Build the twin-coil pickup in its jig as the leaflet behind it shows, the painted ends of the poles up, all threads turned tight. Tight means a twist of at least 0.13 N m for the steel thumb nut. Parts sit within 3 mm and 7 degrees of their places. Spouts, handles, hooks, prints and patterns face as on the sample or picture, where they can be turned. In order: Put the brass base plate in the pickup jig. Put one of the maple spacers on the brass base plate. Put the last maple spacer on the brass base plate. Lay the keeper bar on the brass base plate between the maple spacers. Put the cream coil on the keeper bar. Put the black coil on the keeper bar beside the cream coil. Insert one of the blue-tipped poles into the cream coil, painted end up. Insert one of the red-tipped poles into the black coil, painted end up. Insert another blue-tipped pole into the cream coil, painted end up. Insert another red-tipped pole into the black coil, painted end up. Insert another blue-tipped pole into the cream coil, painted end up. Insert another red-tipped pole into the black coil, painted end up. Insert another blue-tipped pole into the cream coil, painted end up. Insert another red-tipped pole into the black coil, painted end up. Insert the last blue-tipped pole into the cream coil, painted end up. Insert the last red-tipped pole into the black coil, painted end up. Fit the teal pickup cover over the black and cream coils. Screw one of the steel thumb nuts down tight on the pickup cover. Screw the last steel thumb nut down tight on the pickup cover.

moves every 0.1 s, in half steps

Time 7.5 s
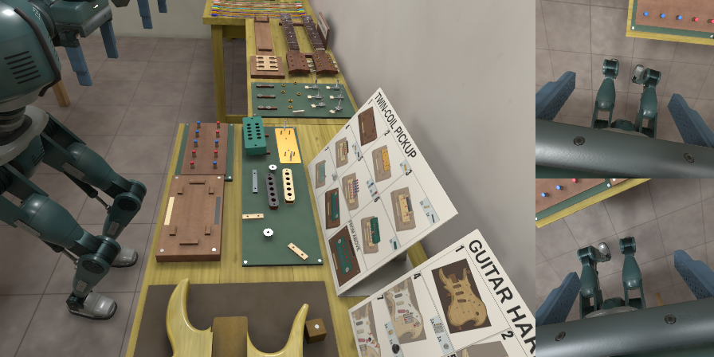C543 R421582409500600500493500400110e374540352 L432581475500600500492500400110e399539541

hold
B500499500
B502497500
B504493500
B506490500
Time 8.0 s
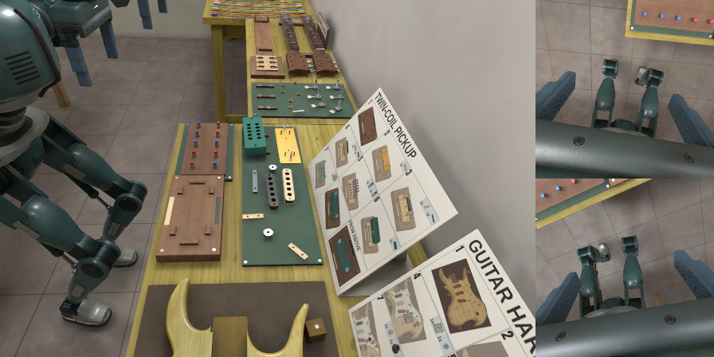C543 R422582408500600500493500400110e374540350 L433581474500600500492500400110e399539540

B507486500
B509483500
B511480500
B513477500
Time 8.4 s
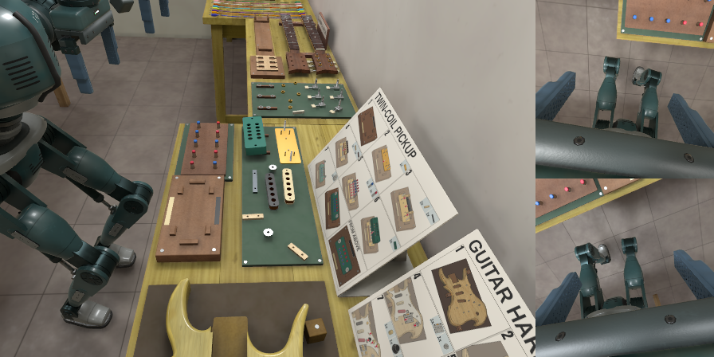C543 R425582400500600500493500400110e377540343 L436581467500600500492500400110e402539533

B514474500
B515471500
B516469501
B518467501
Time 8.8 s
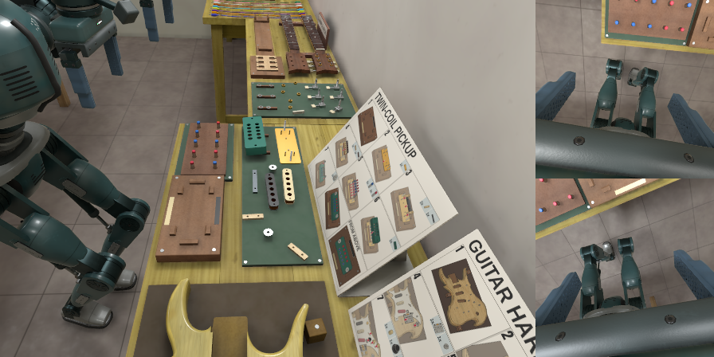C543 R430582388500600500493500400110e383540331 L441581455500600500492500400110e408539521

B519465500
B520463500
B520462500
B521460500
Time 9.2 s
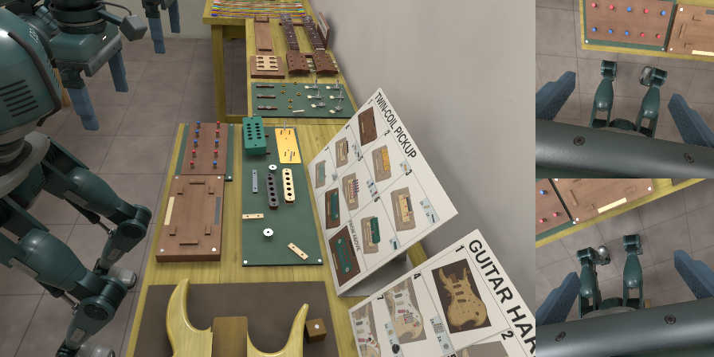C543 R437582373500600500493500400110e390540315 L448581439500600500492500400110e415539505

B521460500
B522459500
B522459501
B522459501
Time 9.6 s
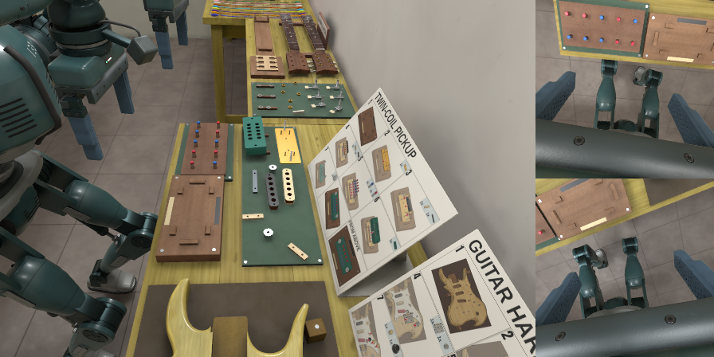C543 R444582357500600500493500400110e398540298 L455581424500600500492500400110e422539487

B521460500
B521460500
B521461500
B520463500
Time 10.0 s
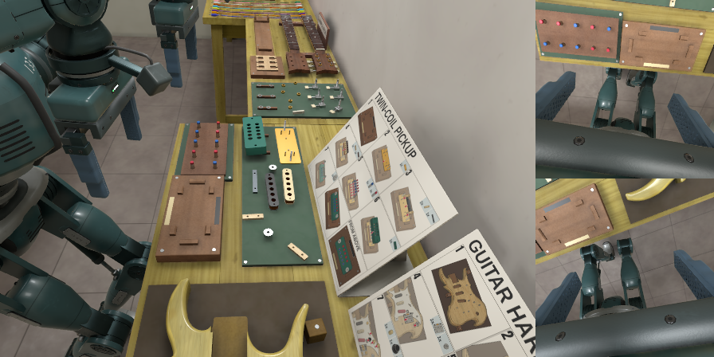C543 R453582337500600501493501400110e405540280 L464581404500600500492500400110e430539470

B520464500
B518466500
B517467500
B516470500
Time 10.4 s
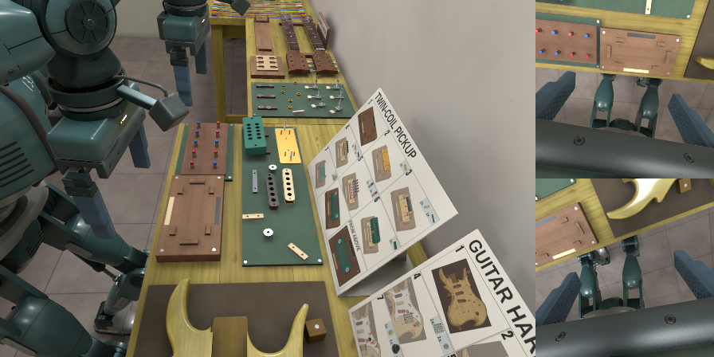C543 R459582324500600501493501400110e412540265 L470581391500600500492500400110e436539455

B515472501
B513476501
B512478500
B510481500
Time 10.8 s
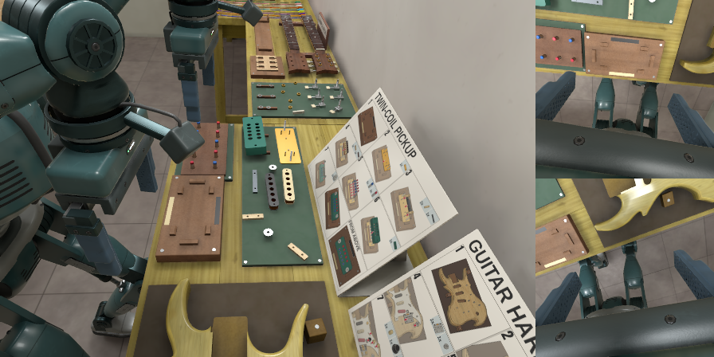C543 R464582312500600501493501400110e417540254 L475581378500600500492500400110e441539444

B508484500
B507488500
B505491500
B503495500
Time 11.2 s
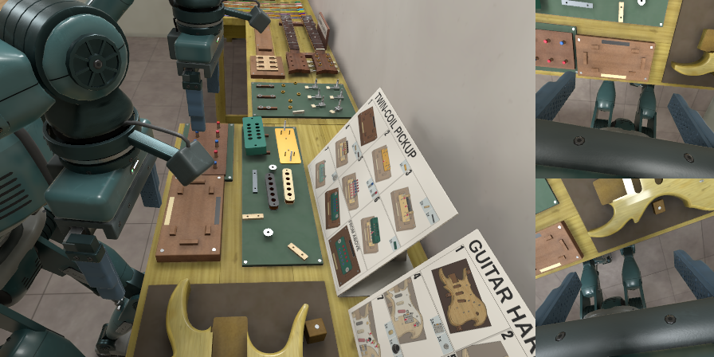C543 R467582306500600501493501400110e420540249 L478581372500600500492500400110e444539438

hold
hold
hold
hold
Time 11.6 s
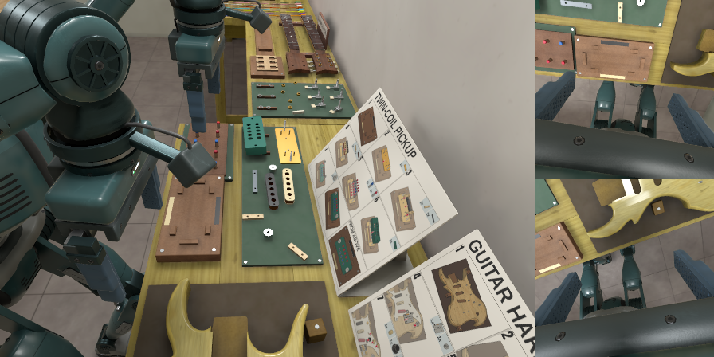C543 R467582306500600500493500400110e420540248 L478581372500600500492500400110e444539438

R499500498 L501502502500498500460
R494500487 L509512516500494500500
R490500474 L520524535500488500500
R484500461 L533538558500476500500
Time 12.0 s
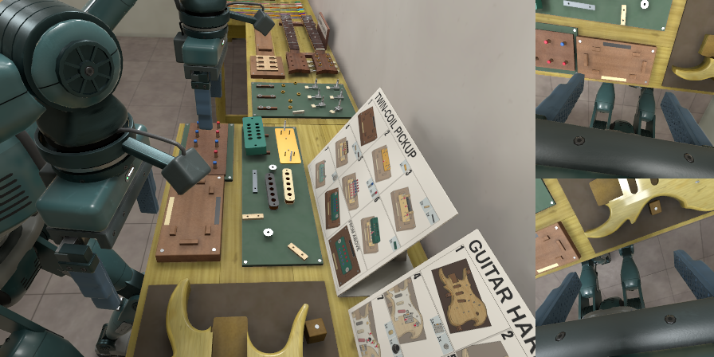C543 R466582304500600500493500400110e418541246 L479582374500600500495500400092e444540440

R481500454 L540550574500466500500
R483500457 L546556582500458500500e491528548
R486500465 L550558585500452500500e490526544
R493500479 L547556584500450500500
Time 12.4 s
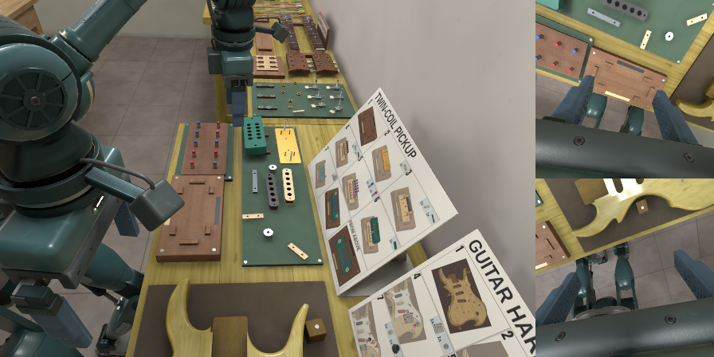C543 R463582294500600501493501400110e414545240 L489594391500600499525500403070e443546450

L547556584502448499500
L548556586502446499500
L548558586500442500500
L548558586500442500500e496526524
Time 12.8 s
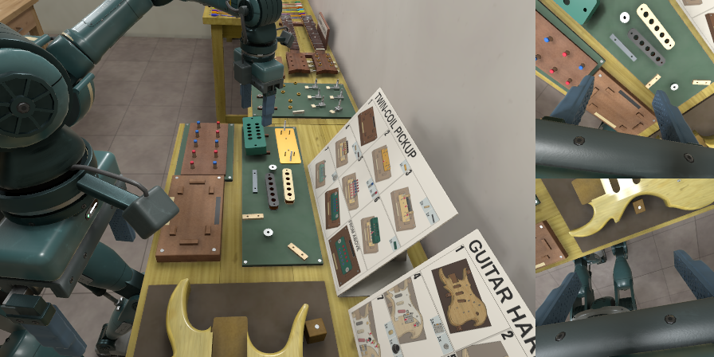C543 R462582293500600501493501400110e413546239 L498604407500600500556500417070e442553458

L547556584502442499500e501532522
L547554584502442499500e506540522
L547558584502444499500
L547558584501444497500e510542513
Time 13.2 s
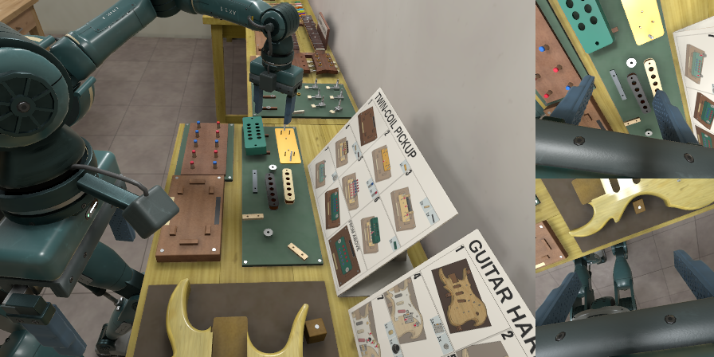C543 R462582293500600500493500400110e413545239 L510618426499600500588501452070e443561462

L546558582501446497500e513546509
L546562582500450500500e516540501
L545568579500454500500e522536494
L537578567502458499500
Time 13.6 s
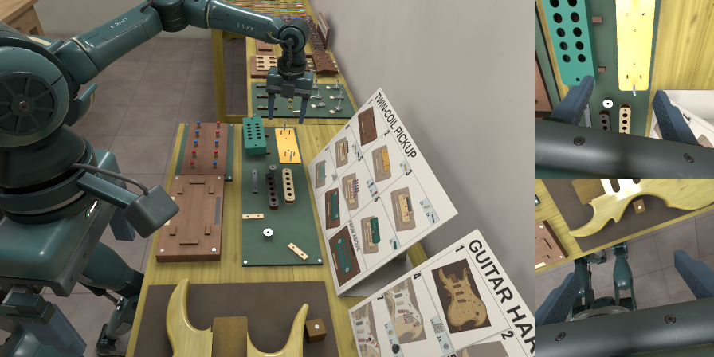C543 R462582293500600500493500400110e413545239 L519631443499600500599501487070e447569462

L530582550502464499500
L519572531501474497500
L510552513499486498500
L502528504
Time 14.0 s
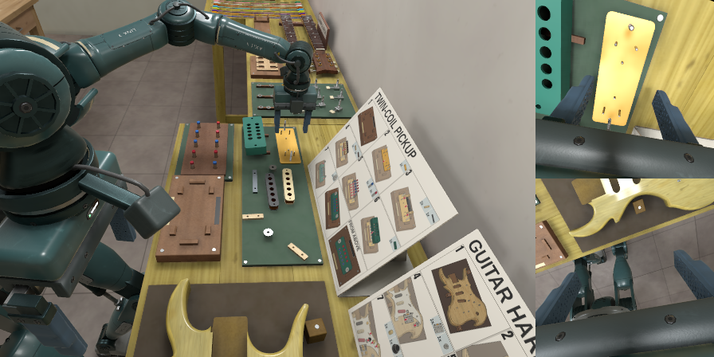C543 R462582293500600500493500400110e413545239 L524646451500600500600500507070e450577461

hold
L500500500
hold
L499500498
L495504494
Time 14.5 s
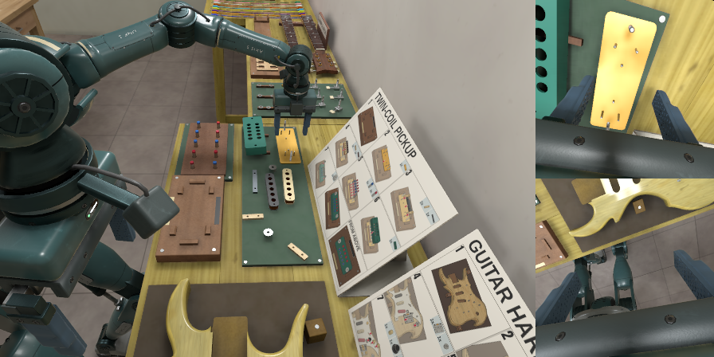C543 R462582293500600500493500400110e413545239 L524647451500600500600500507070e450577461

L492512486
L492528486502500499500
L494542492
L497538497
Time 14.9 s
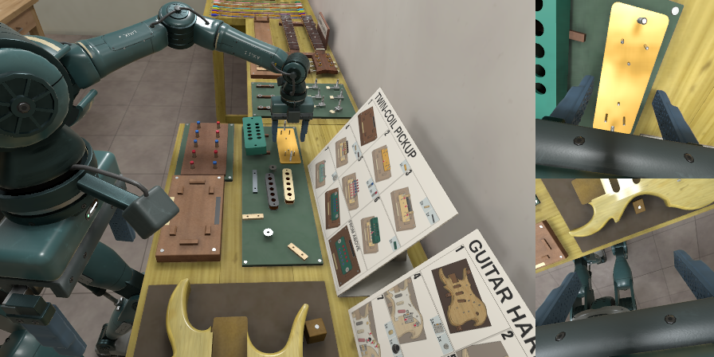C543 R462582293500600501493500400110e413545239 L522651448500600500600500507070e450579462

L499524498e499518503
L499512498
L500508500
hold
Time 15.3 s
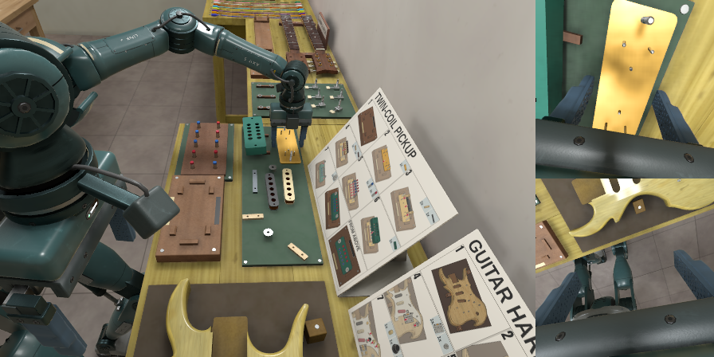C543 R462582293500600501493501400110e413546239 L522656448500600500600500507070e450581462

hold
L500504500
hold
L500504500500500500483
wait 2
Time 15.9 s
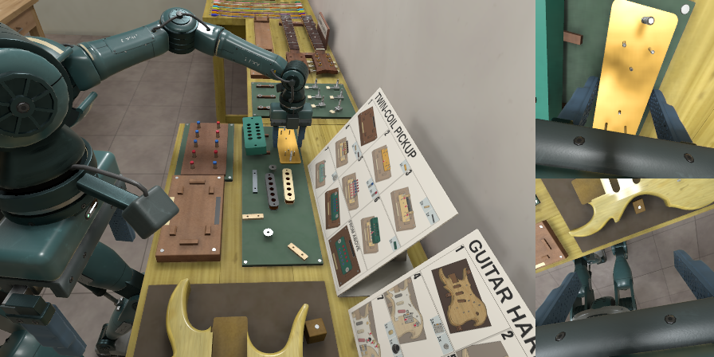C543 R462582293500600500493500400110e413546239 L522656448500600500600500507058e450581462

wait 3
L501500502500500500494
L500482500
L498460495
L481440473
